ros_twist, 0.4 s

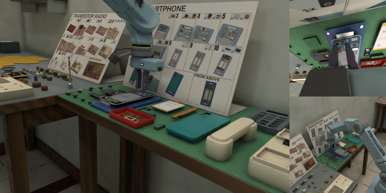R 638 -71 43, 0 0 -100, 1 -100 0, 17. Camera 104 -597 222, 70 66 -28, 69 -72 4

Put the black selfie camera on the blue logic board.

twist: {linear: {x: -0.072, y: 0.169, z: 0.018}, angular: {x: 0.00, y: 0.00, z: -0.02}}
gripper: {position: 0.017}
